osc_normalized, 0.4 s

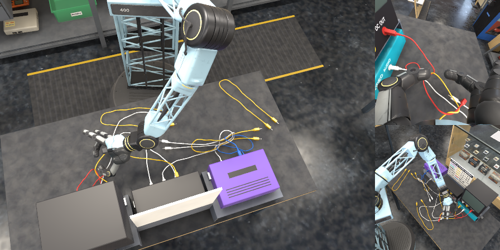R 710 -158 128, 19 -77 -62, -92 -35 15, 28, tips 0 -27 157, 30 125 157, 0 24 160, -30 125 156. Base. Camera 1095 138 1374, -41 5 -91, 0 100 6

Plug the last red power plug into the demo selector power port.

[-0.249, 0.102, -0.048, 0.008, -0.001, -0.739, 0.63, 0.000, 0.000, 0.000, 0.000, 0.000, 0.000, 0.000, 0.000, 0.000, 0.000, 0.000, 0.000, 0.000, 0.000, 0.000]
